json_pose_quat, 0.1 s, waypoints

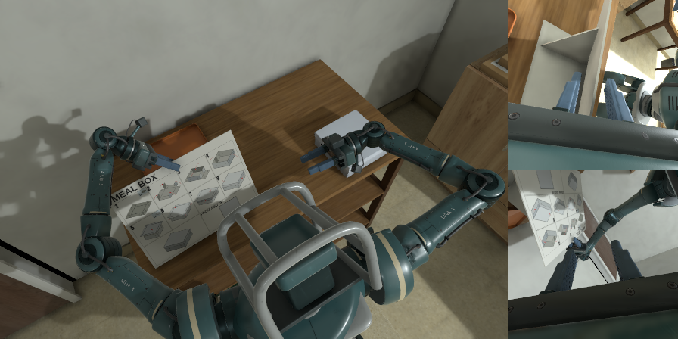R 376 -178 254, -5 99 -16, -94 1 33, 50. L 522 198 253, -22 -72 -66, -83 -22 51, 34. Base. Camera -115 83 1075, 54 -11 -83, -31 -95 -8
{"right": {"position": [0.376, -0.178, 0.254], "rotation": [0.362, -0.453, 0.610, 0.540], "gripper": 0.050}, "left": {"position": [0.522, 0.198, 0.253], "rotation": [0.397, 0.773, -0.484, 0.107], "gripper": 0.034}, "base": [0.000, 0.000, 0.000]}

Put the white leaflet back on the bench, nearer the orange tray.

{"right": {"rotation": [0.359, -0.450, 0.612, 0.542]}, "left": {"position": [0.522, 0.198, 0.252], "rotation": [0.398, 0.773, -0.480, 0.113], "gripper": 0.040}}
